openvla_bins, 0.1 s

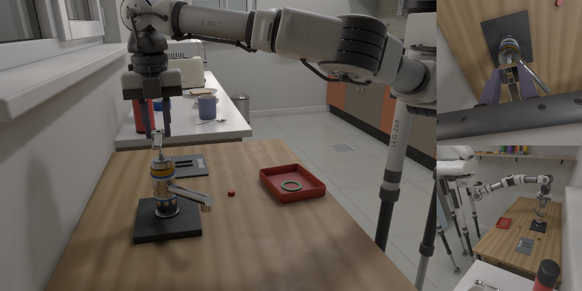R -123 -29 670, 5 93 36, 99 -9 12, 27. Base. Camera 413, -5 -93 -35

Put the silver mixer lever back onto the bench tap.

128 132 130 128 128 128 0 128 128 128
